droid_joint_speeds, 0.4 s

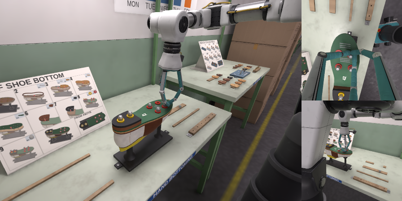R joints 83 32 -93 105 -98 85 112, 431 -36 188, 0 0 -100, -78 62 0, 4, tips 0 -10 198, 6 -1 198, 4 8 196. Torso joints 455. Base. Camera 242 495 482, 39 -80 -45, -89 -46 5

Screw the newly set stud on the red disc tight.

[0.00, 0.01, 0.00, 0.01, 0.00, 0.00, 0.00, 0.96, -0.001, -0.026, 0.006, 0.030, 0.009, 0.010, -0.005, 0.030, 0.005, 0.000, 0.000, 0.000, 0.000]
